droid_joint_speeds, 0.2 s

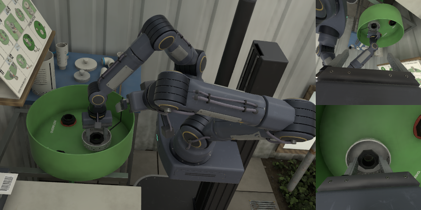R joints -58 67 -37 97 29 39 88, 418 41 805, 0 0 -100, 97 25 0, 55. L joints -36 -33 -35 106 1 85 -68, 274 272 1182, 26 -63 -73, 93 38 0, 110. Torso joints 505. Base. Camera 307 965 1749, -9 -77 -63, -99 1 13

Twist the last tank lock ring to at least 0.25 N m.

[0.00, 0.00, 0.00, 0.00, 0.00, 0.00, 0.00, 0.36, 0.00, 0.00, 0.00, 0.00, 0.00, 0.00, 0.00, 0.00, 0.000, 0.000, 0.000, 0.00]
